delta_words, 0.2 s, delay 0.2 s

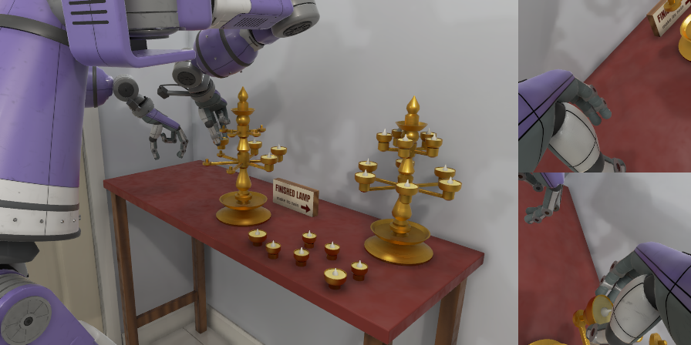R -104 237 1112, 29 96 0, 12 -4 99, 34, tips 16 21 124, 24 69 125, 6 71 126, -11 43 55. L -264 308 1218, 0 100 1, -91 0 -42, 52, tips 15 -13 124, 24 -80 125, 6 -81 126, -10 -40 66. Base. Camera 431, 0 29 96, 100 -1 0

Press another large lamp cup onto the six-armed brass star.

R left 1 down 13 close 15t502525493i499488497m500487496r500500500 L close 1t500501500i500499500m500500500r500500500
